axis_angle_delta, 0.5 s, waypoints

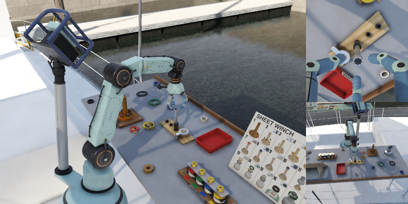R 461 -101 180, 1 1 -100, 100 -4 1, 50, tips 0 -33 146, 28 16 146, -29 16 147. Base. Camera -633 -838 941, 67 56 -49, 61 -79 -5

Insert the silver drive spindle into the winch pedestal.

position: 0.3 0.1 -1.5; rotation: -0.92 0.39 0.01 0.7; gripper: 4.1; thumb: 0.0 0.4 0.0; index: -0.4 -0.2 0.0; middle: 0.5 -0.2 0.0
base: 0.0 0.0 0.0
